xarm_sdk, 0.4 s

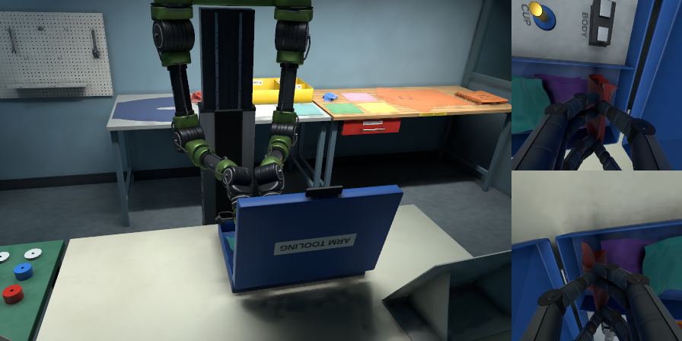R 593 -49 98, 20 6 -98, -98 4 -20, 0, tips 0 -8 145, 12 3 145, -12 4 147. L 593 32 98, 20 -5 -98, 98 1 20, 0, tips 0 8 145, 12 -4 147, -12 -3 146. Base. Camera 1543 -258 864, -87 21 -44, 22 97 3
right.set_servo_cartesian([593.2, -49.2, 97.6, -168.5, 3.9, -91.5])
right.set_gripper_position(0)
right.move_thumb(0.0, -8.1, 145.0)
right.move_index(11.5, 3.0, 145.0)
right.move_middle(-11.5, 4.1, 147.1)
left.set_servo_cartesian([592.6, 32.3, 97.7, 168.3, 2.9, 89.8])
left.set_gripper_position(0)
left.move_thumb(0.0, 8.3, 145.3)
left.move_index(11.5, -4.5, 146.6)
left.move_middle(-11.5, -3.4, 145.8)
base.move(0.0, 0.0, 0.0)

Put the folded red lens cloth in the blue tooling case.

right.set_servo_cartesian([562.9, -50.8, 67.4, -165.6, 3.9, -91.7])
right.move_thumb(0.0, 22.2, 125.5)
right.move_index(11.5, -16.4, 133.3)
right.move_middle(-11.5, -22.2, 131.4)
left.set_servo_cartesian([562.1, 32.0, 67.7, 165.4, 3.2, 89.6])
left.move_thumb(0.0, -22.6, 125.0)
left.move_index(11.5, 21.2, 132.0)
left.move_middle(-11.5, 18.7, 132.5)
base.move(0.0, 0.2, 0.0)
